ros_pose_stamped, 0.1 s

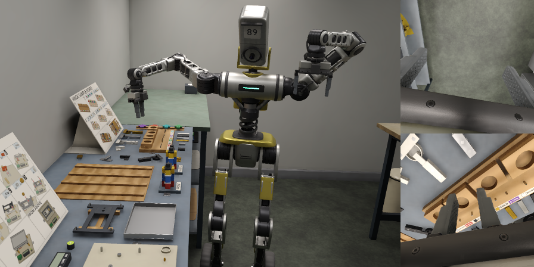R 66 -553 133, 5 14 -99, -96 28 -1, 28. L 326 238 351, 0 0 -100, 0 100 0, 110. Base. Camera 1791 24 595, -95 -14 -29, -16 99 4
right_pose: {position: {x: 0.0656, y: -0.5535, z: 0.1326}, orientation: {x: -0.597, y: 0.799, z: 0.041, w: 0.062}}
right_gripper: {position: 0.0279}
left_pose: {position: {x: 0.3262, y: 0.2378, z: 0.3514}, orientation: {x: 0.000, y: -1.000, z: 0.000, w: 0.000}}
left_gripper: {position: 0.1100}
base: {forward: 0.0000, left: 0.0000, turn_left: 0.000}

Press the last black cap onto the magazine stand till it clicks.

right_pose: {position: {x: 0.0363, y: -0.5829, z: 0.1306}, orientation: {x: -0.484, y: 0.871, z: 0.035, w: 0.072}}
left_pose: {position: {x: 0.3260, y: 0.2377, z: 0.3515}, orientation: {x: 0.000, y: -1.000, z: 0.000, w: 0.000}}
